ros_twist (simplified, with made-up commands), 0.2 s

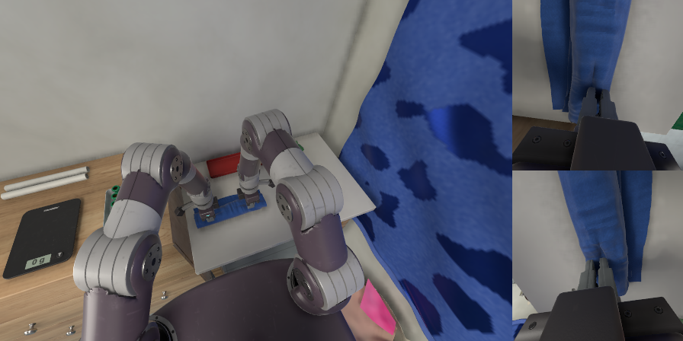R 431 -153 39, -1 0 -100, 100 -2 -1, 9. L 430 16 39, 1 0 -100, -100 3 -1, 9. Base. Head -20 52. Camera 12 -26 825, 58 -21 -79, -34 -94 0

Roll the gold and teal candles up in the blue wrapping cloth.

right_twist: {linear: {x: 0.046, y: 0.003, z: -0.004}, angular: {x: 0.00, y: 0.00, z: 0.00}}
right_gripper: {position: 0.009}
left_twist: {linear: {x: 0.043, y: 0.000, z: 0.002}, angular: {x: 0.00, y: 0.00, z: 0.00}}
left_gripper: {position: 0.010}
cmd_vel: {linear: {x: 0.000, y: 0.000}, angular: {z: 0.00}}
head: {pan: 0.00, tilt: 0.00}
